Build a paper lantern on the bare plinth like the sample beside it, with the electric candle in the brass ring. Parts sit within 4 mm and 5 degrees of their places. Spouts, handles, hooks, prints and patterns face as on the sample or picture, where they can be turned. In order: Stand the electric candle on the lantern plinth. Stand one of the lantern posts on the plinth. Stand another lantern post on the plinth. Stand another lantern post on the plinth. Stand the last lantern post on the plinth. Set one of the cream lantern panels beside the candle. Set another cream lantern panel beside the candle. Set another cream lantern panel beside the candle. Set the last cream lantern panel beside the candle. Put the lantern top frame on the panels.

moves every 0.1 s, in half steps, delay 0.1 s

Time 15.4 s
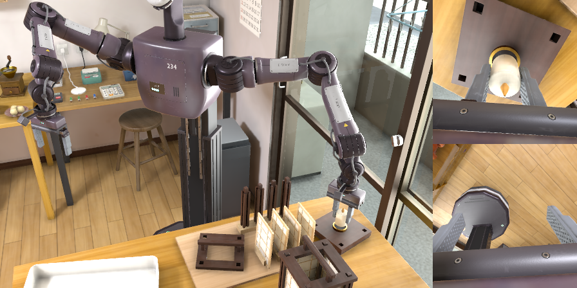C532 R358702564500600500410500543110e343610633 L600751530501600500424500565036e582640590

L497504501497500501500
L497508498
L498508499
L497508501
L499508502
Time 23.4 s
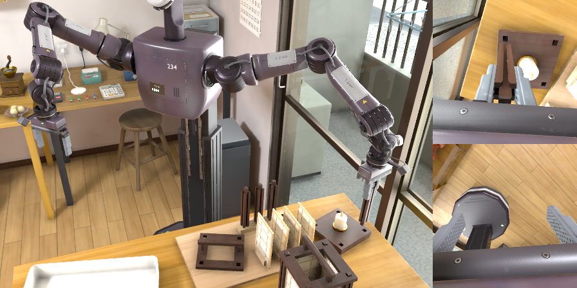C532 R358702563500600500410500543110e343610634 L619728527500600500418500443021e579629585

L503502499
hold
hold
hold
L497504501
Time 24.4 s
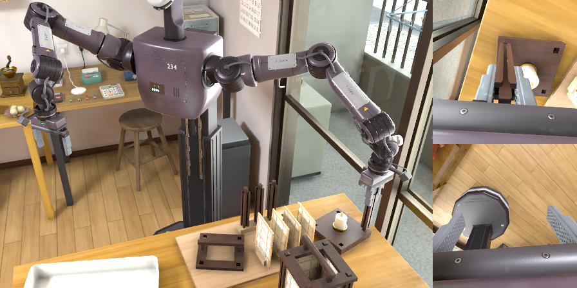C532 R358702564500600500410500543110e343610634 L620731527500600500418500443021e579631583

L498512503
L498516503
L498518503
L498520503
L498522503
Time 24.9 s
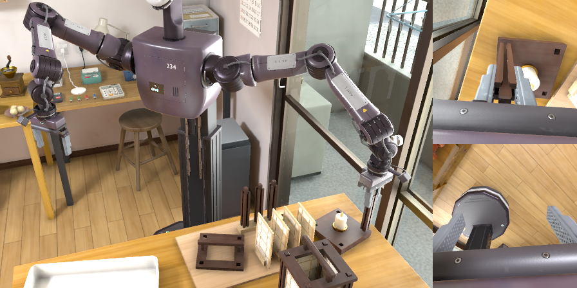C532 R358702564500600500410500543110e343610633 L620733527501600500418500443021e580631583

L499522502
L499520502
L498516503
hold
hold
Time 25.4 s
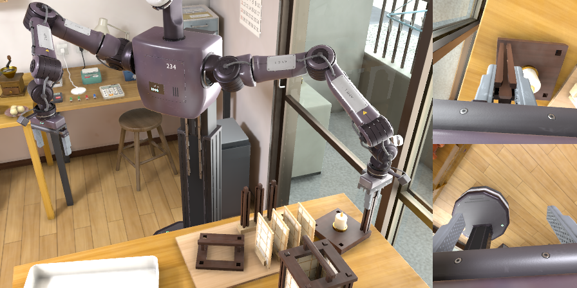C532 R358702564500600500410500543110e343610633 L620734527500600500418500442021e580632582

L498508503
L498502503502502501513e502506501
L498500503
hold
hold
hold
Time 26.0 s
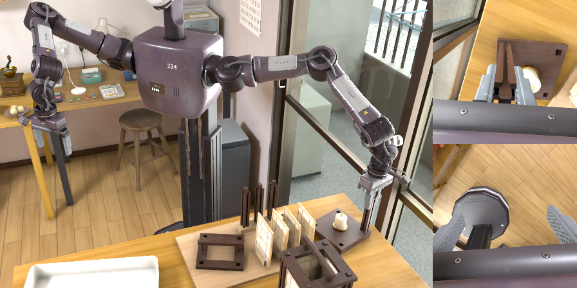C532 R358702564500600500410500543110e343610633 L620734527500600500418500443021e580632583

hold
hold
hold
L499498502500500500500
hold
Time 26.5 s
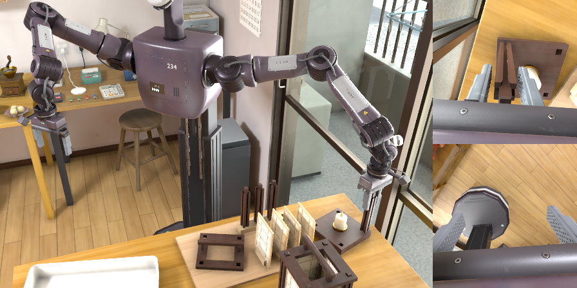C532 R358702564500600500410500543110e343610633 L620735527500600500418500443034e580632583

L498494503
L498476503
L501454503
L501426503
L493410505500502500500
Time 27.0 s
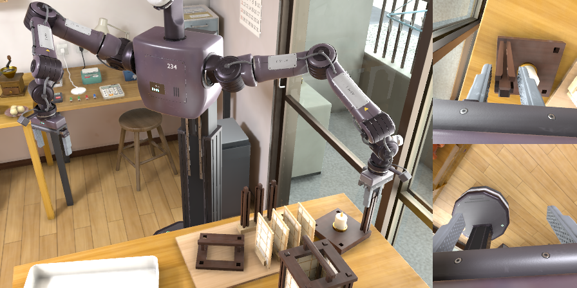C532 R358702564500600500410500543110e343610634 L620728527500600500418500443034e579629585

L472410510500508500500
L447424514500514500500e487450536
L422450516500516500500e486452542
L407474519499516502500e483456543
L402492521499516502500e485468540
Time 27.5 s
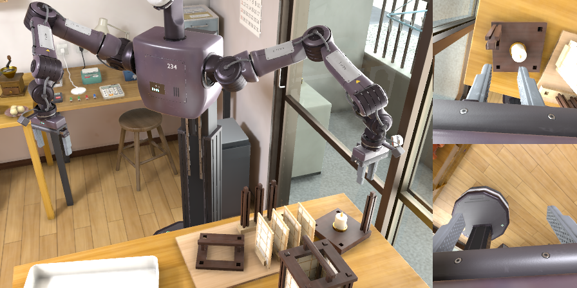C532 R358702564500600500410500543110e343610633 L607709529501600500412501452034e576616596

L401502523502514501500e491486536
L402508521499512502500
L401512523499512502500
L401512523502512501500
L401512523502512501500
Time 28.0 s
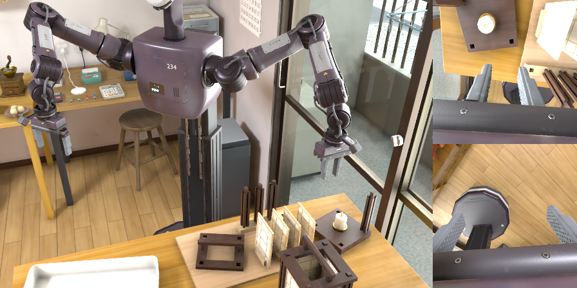C532 R358702564500600500410500543110e343610633 L579710535500600500407500464034e574614605

L402514521499512502500
L402514521499512502500
L402512521499512502500
L406512521499512502500e511518483
L424510517500510500500e513520477
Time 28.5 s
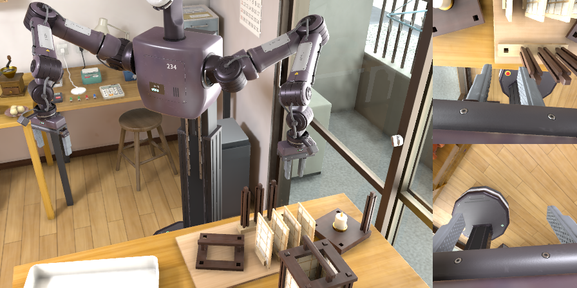C532 R358702564500600500410500543110e343610633 L552714541500600500403500475034e576616605

L447506514500506500500
L472504510
hold
hold
hold
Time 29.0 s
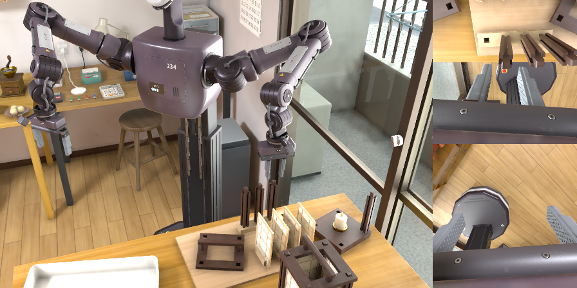C532 R358702564500600500410500543110e343610633 L542716543500600500402500478034e576618603

hold
L498522499
L497550496
L499568497502500501500
L500572500
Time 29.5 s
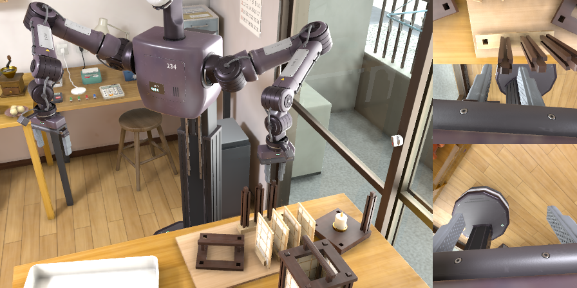C532 R358702564500600500410500543110e343610633 L542723542500600500402500478034e578620596

L501558503
L500536504
L500516504
hold
hold
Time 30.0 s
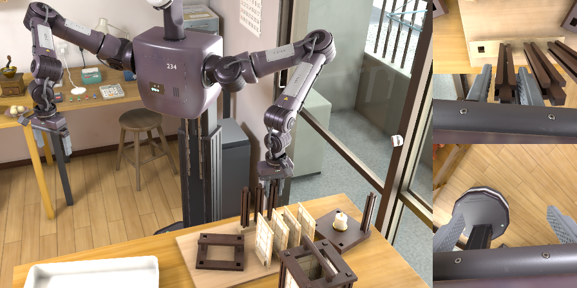C532 R358702564500600500410500543110e343610633 L542735542500600501402500478034e578622591

L499498502498500499478
hold
L499498502500500500500
hold
hold
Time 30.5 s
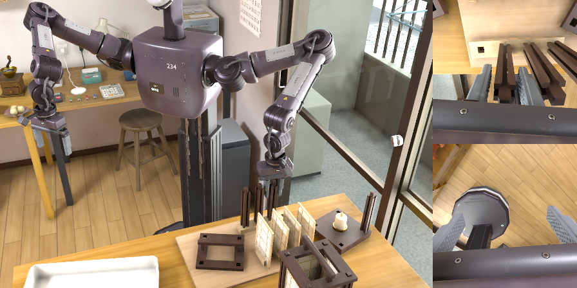C532 R358702564500600500410500543110e343610633 L542734542500600500402500478032e578622591

hold
hold
hold
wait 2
L501476503
L503452504
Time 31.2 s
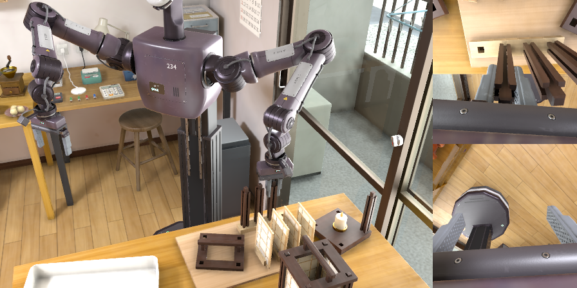C532 R358702563500600500410500543110e343610633 L542733542500600500402500478021e578622592

L509430505500494500500e496484544
L519422506500490500500e492482551
L551444510500486500500e488478555
L584476514500482500500e485478551
L599498516500482500500e488484539
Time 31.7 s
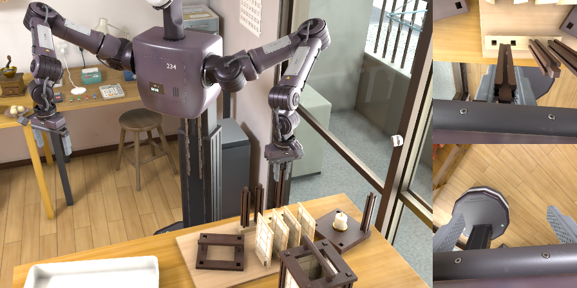C532 R358702564500600500410500543110e343610633 L553718544500600500405500468021e575616607

L602510513500484500500e491490525
L601514515500486500500
L600514517501486498500
L600514517499484497500
L600514517498484499500
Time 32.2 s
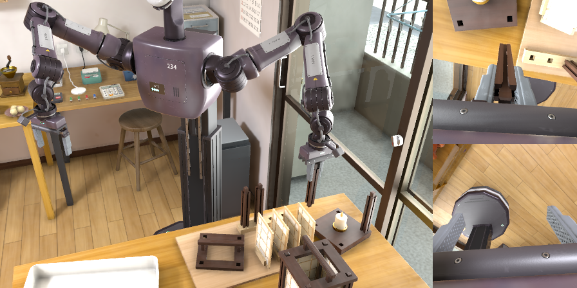C532 R358702564500600500410500543110e343610633 L581722547500600500411500454021e573614611

L599514516500484500500
L592518515501486498500e511516483
L570524514499488497500
L541528509498490499500
L518516505
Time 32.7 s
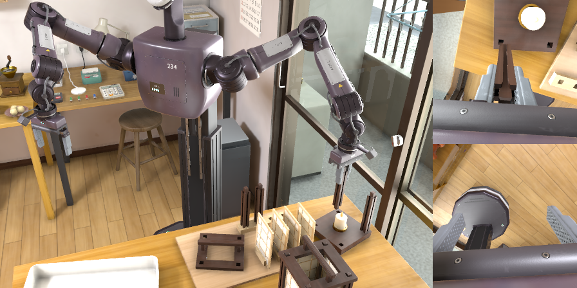C532 R359702564500600500410500543110e343610633 L603728550499600500417500444021e576618608

hold
L499498502
hold
hold
hold
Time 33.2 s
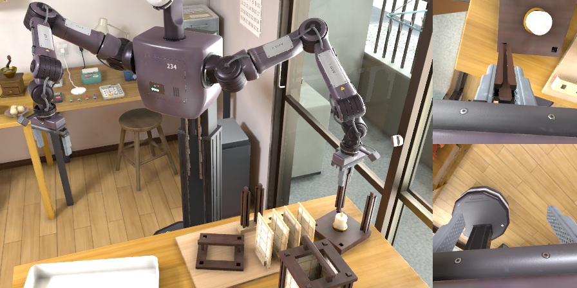C532 R358702564500600500410500543110e343610633 L604729550500600500418500443021e576618607

L498500503
L498504503
L498508503500498500500
L498510503
L499510502
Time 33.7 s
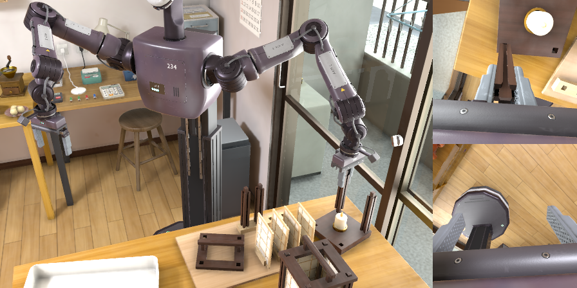C532 R358702564500600500410500543110e343610633 L603731550500600500418500442021e577619607

L499510502
L498510503
L498512503
L499516502
L499518502
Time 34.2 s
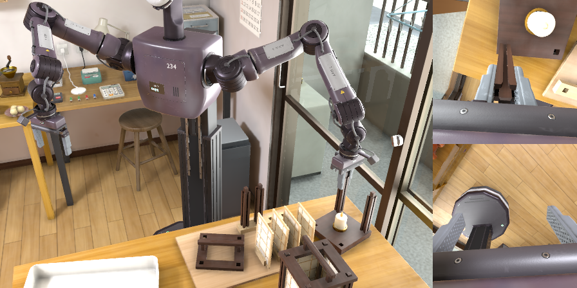C532 R358702564500600500410500543110e343610633 L603733550500600500418500442021e577620606

L499520502
L499520502
L498520503
L498518503
hold
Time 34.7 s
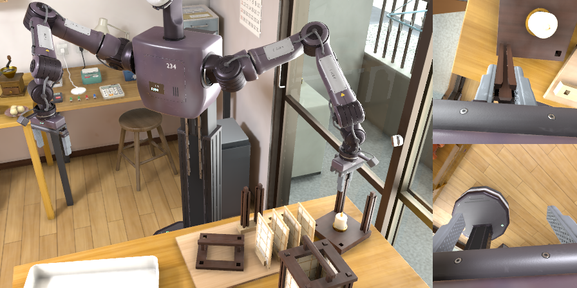C532 R358702564500600500410500543110e343610633 L603734550500600500418500442021e577620605

hold
L499510502
L499502502502502501513
L499500502
L498500503500500500500
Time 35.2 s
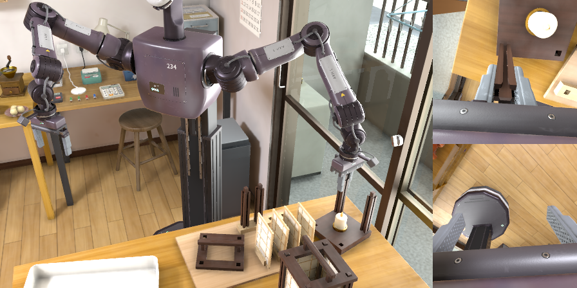C532 R358702563500600500410500543110e343610633 L604734550500600500418500443021e577620605

hold
hold
hold
L499494502
L499474502
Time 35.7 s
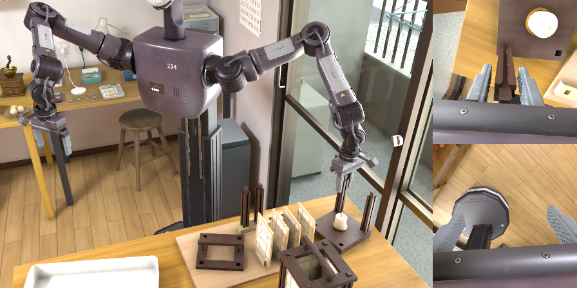C532 R358702564500600500410500543110e343610633 L603734550500600500418500443034e577620605

L498450503
L498422503e484472525
L492404502500502500500
L464410498500508500500
L434428491499510502500
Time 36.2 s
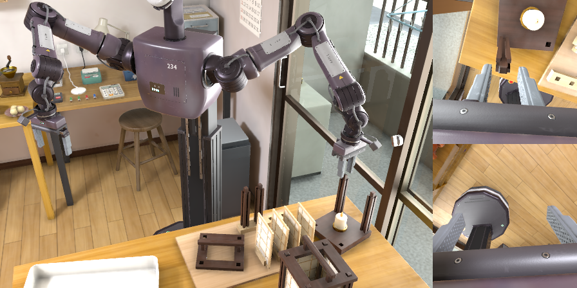C532 R358702564500600500410500543110e343610633 L600714550500600500417500445034e572611612

L412456485499510502500
L400482483500510500500
L395498483500510500500
L394506485502510501500
L394512485502508501500e518518480
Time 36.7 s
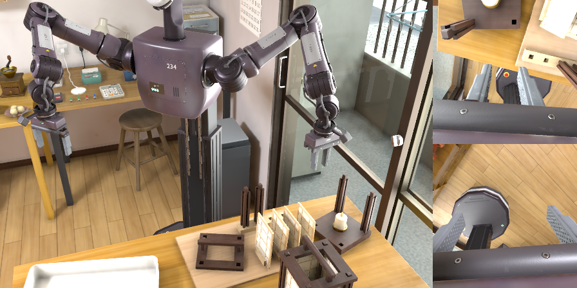C532 R358702564500600500410500543110e343610633 L573709545500600500412500453034e570609613

L394516485499508502500
L395516483499508502500
L395514483500508500500
L395514483500508500500
L400514486499508502500
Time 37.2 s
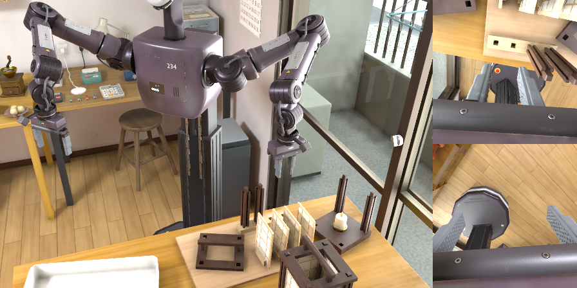C532 R358702564500600500410500543110e343610633 L544713540500600500408500460034e576616601

L417512488499506502500
L440508492500504500500
L469504499
L492500502499502502500
hold
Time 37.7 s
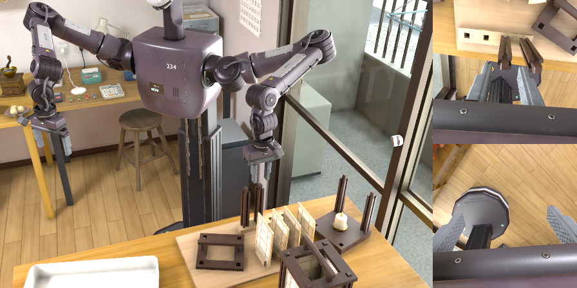C532 R358702563500600500410500543110e343610633 L530716538500600500407500463034e578621589

hold
L499524502
L500552500
L502568501
L501572503
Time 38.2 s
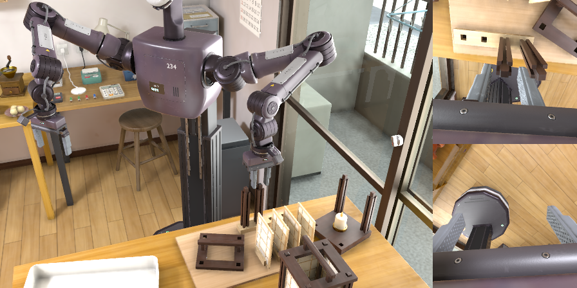C532 R358702564500600500410500543110e343610633 L530725538499600500407499464034e578623585

L501556503
L501536503
L500516504
hold
hold
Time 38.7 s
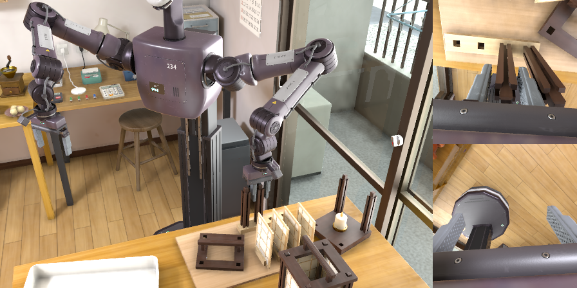C532 R358702564500600500410500543110e343610633 L531734538499600500407499464034e578626581

L499498502500500500478
hold
hold
hold
hold
hold
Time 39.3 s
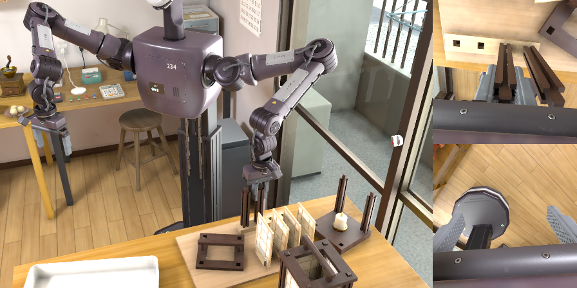C532 R358702564500600500410500543110e343610633 L531734538499600500407499464021e578626580

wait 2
L501476503
L503450504
L516432504498498499500
L535426508500494500500
L565444511500492500500
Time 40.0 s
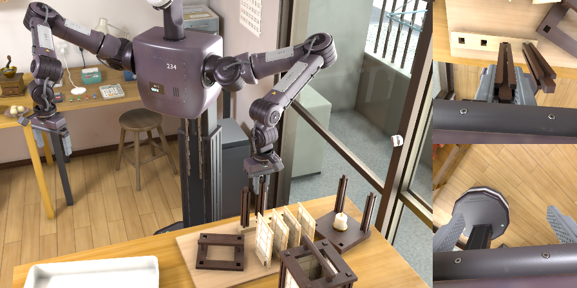C532 R358702564500600500410500543110e343610633 L533723538500600499407499463021e577619590

L592474512500492500500
L603496512500492500500
L605506508501490498500
L604510498501490498500
L603512484500492500500
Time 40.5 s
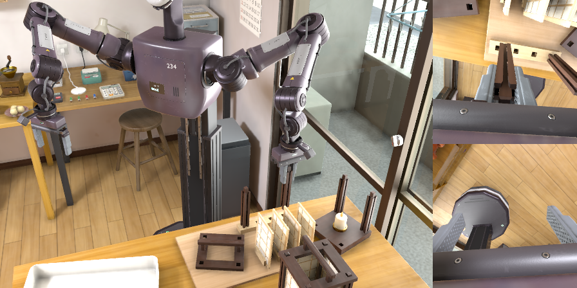C532 R358702564500600500410500543110e343610633 L559719540500600500411500455021e573611603

L596512467500492500500e509514471
L589512451501492498500e515524453
L579512436499492497500
L570512427498492499500
L564514421498492499500
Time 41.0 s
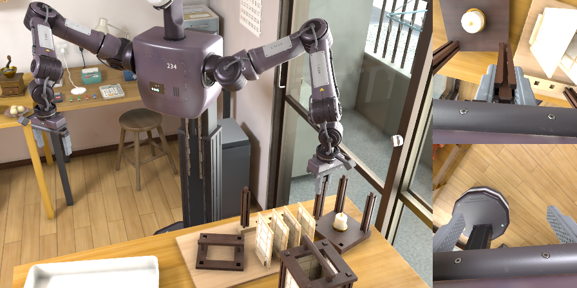C532 R358702564500600500410500543110e343610633 L584723526499600500415500448021e576617590

L559518423499492497500
L546522441501494498500
L529522464500494500500
L513512484
L504502497
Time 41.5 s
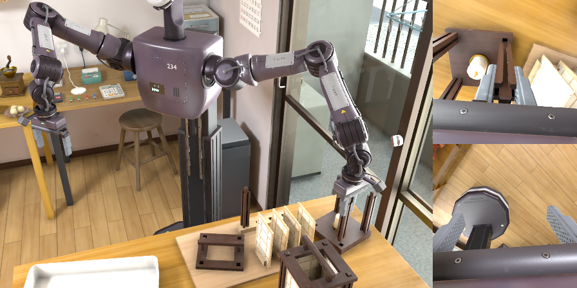C532 R358702563500600500410500543110e343610634 L596729510499600501418500443021e577627575

hold
hold
hold
hold
L498500503498500499500
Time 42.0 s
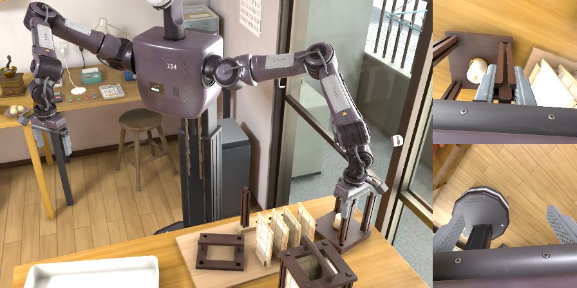C532 R358702564500600500410500543110e343610634 L596729510499600501418500443021e577628575

L496504503
L496508503
L498510503
L500510504
L498510503
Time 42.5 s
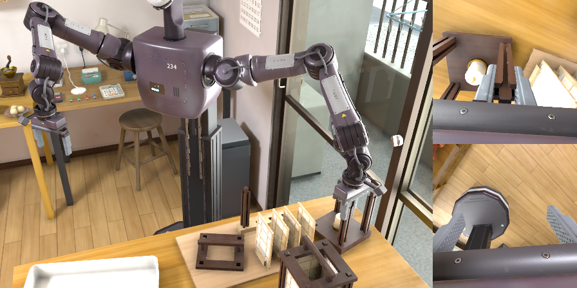C532 R358702564500600500410500543110e343610634 L596731510500600500418500443021e577628575

L498512503
L499514502
L499518502
L499520502
L499522502
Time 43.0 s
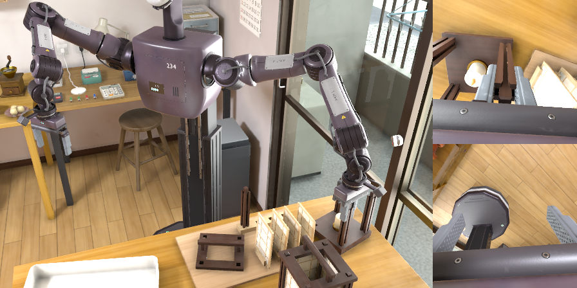C532 R358702564500600500410500543110e343610633 L596733510500600500418500443021e577629574

L499524502
L499524502
L499520502
hold
hold
